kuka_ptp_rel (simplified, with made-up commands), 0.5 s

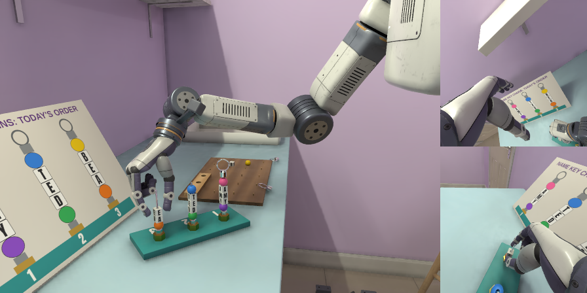R joints 29 14 -34 86 52 -69 -7, 533 0 83, -25 26 -93, 72 70 0, 13, tips 15 26 125, 15 67 126, 7 42 70, -10 40 62, -22 39 57. L joints 101 10 -71 77 62 -97 61, 625 -19 495, 0 0 -100, -100 0 0, 96, tips 15 12 123, 21 -106 124, 4 -106 125, -13 -107 122, -28 -104 102. Torso joints 790. Camera 281 565 364, 21 -94 -26, -98 -21 -2

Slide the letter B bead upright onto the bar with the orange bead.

R: PTP_REL {A1 -5.79, A2 8.40, A3 7.91, A4 8.37, A5 -0.17, A6 -0.72, A7 5.24}
R: GRIP(11.8)
R: SET_middle({middle_x -0.9, middle_y 1.0, middle_z 3.5})
R: SET_ring({ring_x 0.1, ring_y -0.5, ring_z 3.3})
R: SET_little({little_x 0.8, little_y -0.3, little_z 1.2})
L: PTP_REL {A1 0.07, A2 0.03, A3 0.05, A4 -0.01, A5 0.05, A6 -0.05, A7 -0.04}
